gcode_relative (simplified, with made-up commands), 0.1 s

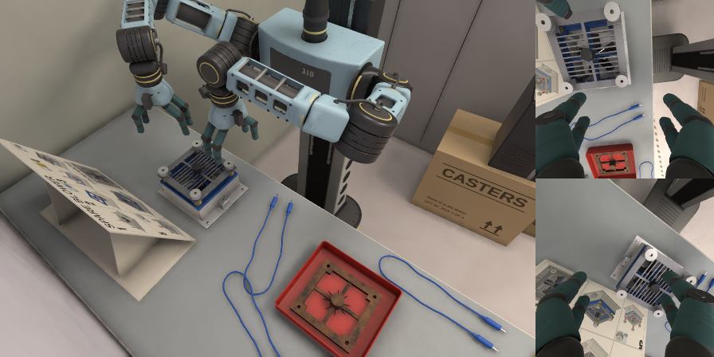R 448 -178 200, 1 1 -100, -55 84 0, 99, tips 19 -58 131, 19 58 131, -19 58 131, -19 -59 131. L 389 -1 193, 0 0 -100, -99 13 0, 100, tips 18 58 131, 19 -58 131, -19 -58 131, -19 58 131. Base. Camera 786 460 806, -47 -41 -78, -63 78 -3

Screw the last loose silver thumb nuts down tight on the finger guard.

T1 G91 G1 X-12.5 Y-5.7 Z0.1 A-0.2 B0.2 C7.5 S99.5
T2 G91 G1 X-1.5 Y9.0 Z-0.4 A0.0 B-0.1 C7.5 S100.3
